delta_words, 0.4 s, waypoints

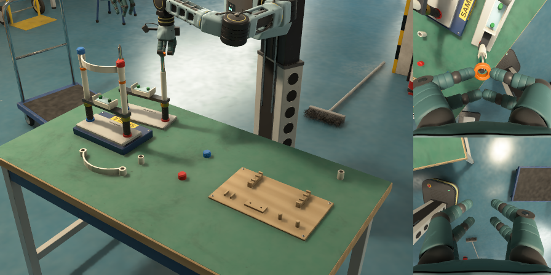R -382 737 2305, 0 100 0, -71 0 71, 29, tips 18 -23 131, 19 23 131, -19 23 131, -19 -22 131. L -148 757 1807, -1 100 0, 9 0 100, 19, tips 18 17 108, 19 -17 108, -19 -8 103, -19 8 103. Base. Camera 1787, 0 52 85, 100 0 0

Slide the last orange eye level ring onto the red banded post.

R open 1i500500500m500500500r500500500 L down 9 close 15t500493496i500511494m500500500r500500500 B500500500
